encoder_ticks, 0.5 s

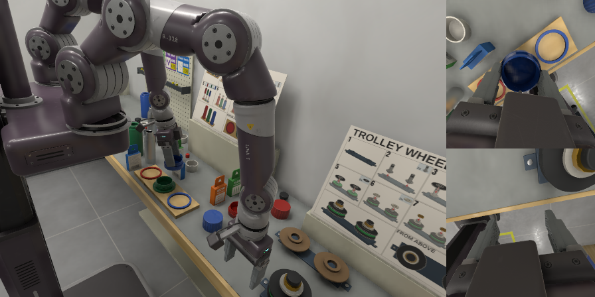R joints 61 48 36 84 -1 13 -60, 238 -517 90, -1 1 -100, -1 -100 -1, 76. L joints -46 30 45 95 12 -2 -13, 319 -76 144, 14 -14 -98, -72 -69 -1, 61. Torso joints 856. Base. Camera -87 -737 598, 62 63 -46, 75 -66 10
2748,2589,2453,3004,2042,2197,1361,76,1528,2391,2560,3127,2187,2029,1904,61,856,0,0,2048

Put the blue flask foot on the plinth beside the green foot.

2747,2588,2453,3005,2043,2197,1361,76,1416,2592,2417,3045,2120,2053,1971,55,857,0,0,2048
